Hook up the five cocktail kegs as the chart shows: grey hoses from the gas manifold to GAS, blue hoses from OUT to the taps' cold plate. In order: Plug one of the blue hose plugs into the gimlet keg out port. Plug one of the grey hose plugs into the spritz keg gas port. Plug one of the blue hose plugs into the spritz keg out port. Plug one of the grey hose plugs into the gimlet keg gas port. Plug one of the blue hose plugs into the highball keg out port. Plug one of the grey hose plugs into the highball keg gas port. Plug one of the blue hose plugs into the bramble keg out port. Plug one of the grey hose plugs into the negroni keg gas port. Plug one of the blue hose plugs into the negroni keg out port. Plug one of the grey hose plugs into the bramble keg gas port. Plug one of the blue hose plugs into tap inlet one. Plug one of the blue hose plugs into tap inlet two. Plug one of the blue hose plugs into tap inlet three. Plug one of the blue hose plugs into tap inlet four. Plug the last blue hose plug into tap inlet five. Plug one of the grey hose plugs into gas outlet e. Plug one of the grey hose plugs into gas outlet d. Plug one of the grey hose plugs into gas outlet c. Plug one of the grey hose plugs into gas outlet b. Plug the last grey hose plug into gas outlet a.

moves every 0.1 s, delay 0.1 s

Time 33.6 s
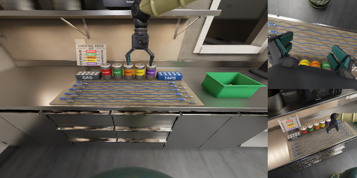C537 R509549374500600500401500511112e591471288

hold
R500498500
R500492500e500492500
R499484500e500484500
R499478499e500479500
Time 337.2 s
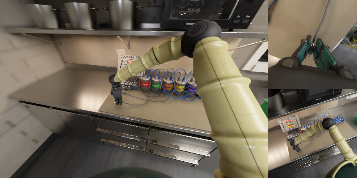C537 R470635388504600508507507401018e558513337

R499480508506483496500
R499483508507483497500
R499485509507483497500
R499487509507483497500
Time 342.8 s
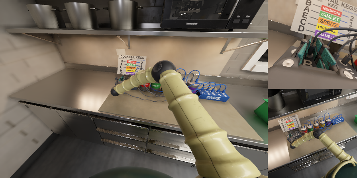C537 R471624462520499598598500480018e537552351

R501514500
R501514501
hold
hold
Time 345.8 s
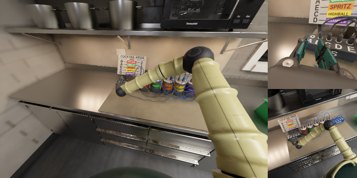C537 R467621434476533592592537511029e575534346

R501496492485492509507
R501497492484493509500
R502497492483495509500
R503498493482498508500e505478489
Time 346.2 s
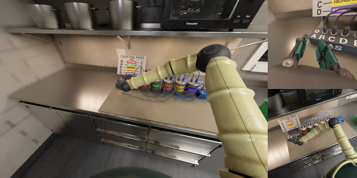C537 R467620431462548579585551510036e585531343

R502498493482500507500
R502498494482503506500
R503499495482506505500
R504500495483508504500
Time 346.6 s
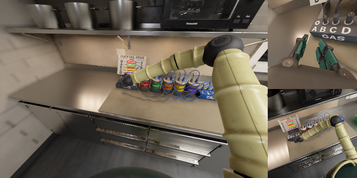C537 R469619428458563566580560493036e581519338

R503500496485510503500
R503500497486512503500
R503501498486513502500
R504502499487514502500
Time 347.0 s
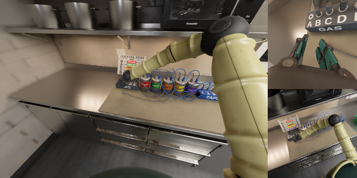C537 R470619427464574557573560468036e572510335

R504502498488515502500
R504502499489515501500
R503502500489515501500
R503503499489516501500
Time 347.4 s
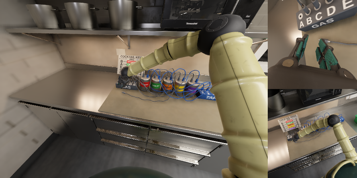C537 R472620426474583550562554443036e570512336

R504503500490516501500
R504503500491516501500
R503503500491516501500
R503504501491517501500
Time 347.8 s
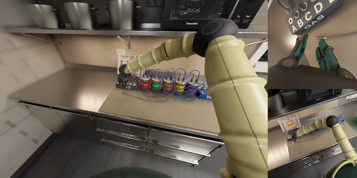C537 R473621426483589542544545422036e567514337

R504504501491517501500
R504504501491517501500
R503504500492516501500
R503505500492516501500
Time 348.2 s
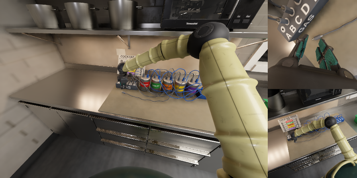C537 R475623427491594533522535409036e563516339

R503506501492517501500
R503506501491517501500
R504506501491517501500
R504507501492517500500
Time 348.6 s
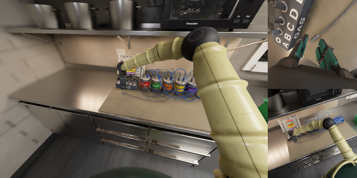C537 R476625427496597523497523403036e560520341

R503508501492517500500
R502509501492517501500
R503510501492516501500
R503511501492514500500
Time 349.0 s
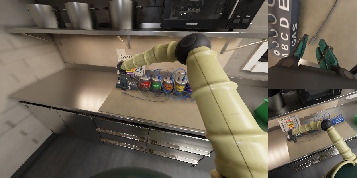C537 R478629428500599511472511405036e557525344

R502511501494513500500
R501511500495511500500
R501511500496508500500
R501510501497506500500
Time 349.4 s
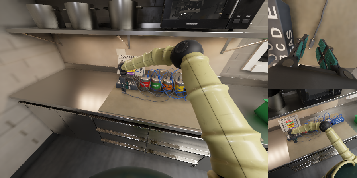C537 R479634428501600502455502411036e554530346

R500508500498504500500
hold
hold
hold
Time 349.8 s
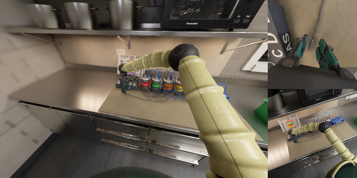C537 R479636428501600500451500413036e554532347

hold
R500507500500499500493
R499514500500498500500
R499516499
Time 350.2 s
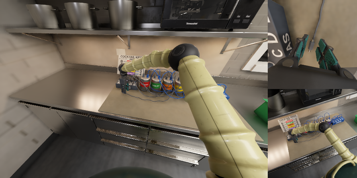C537 R479638428501600500452500412031e553534347

R499514500
R499511499
R499508499
hold
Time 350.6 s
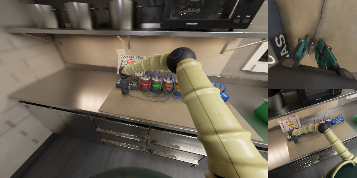C537 R478644428501600500453500412029e553537348

hold
R500501500500500500471
hold
hold
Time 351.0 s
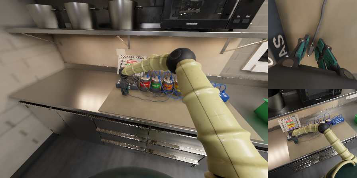C537 R478644428501600500453500412019e553537348

hold
hold
hold
R500491500502496500500
R499481500504491500500
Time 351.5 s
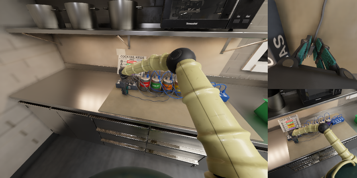C537 R478643428501600501455501411018e553536348

R498474500505487500500
R497474501506485500500
R497477502507483500500
R498481502507483500500
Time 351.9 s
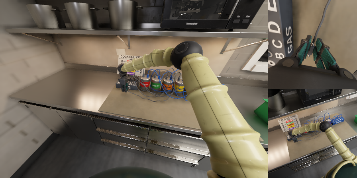C537 R477633428500600510475509404018e556528345

R497484501507483500500
R496486501507483500500
R495488502508483499500
R496488502508483499500
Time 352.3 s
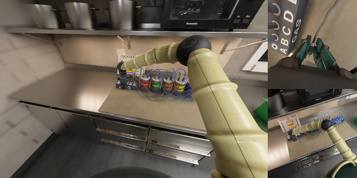C537 R476627429497598520500520402018e560524343

R495489501508483499500
R495491501508483499500
R495492502509483498500
R495492502509483497500
